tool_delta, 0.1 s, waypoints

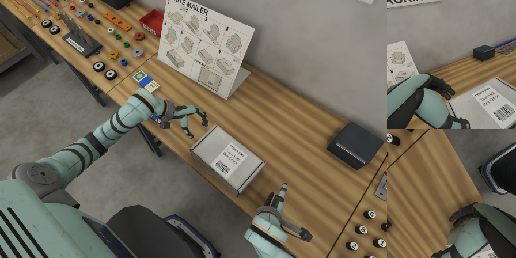R 194 694 149, 50 24 83, -17 97 -17, 61, tips 12 2 105, 18 76 106, 3 76 105. L -39 655 346, 36 85 -39, -73 0 -69, 48, tips 12 -9 105, 17 -70 105, 3 -70 106. Base. Camera 1678, -7 88 47, 100 8 0

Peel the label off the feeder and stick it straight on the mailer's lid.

done
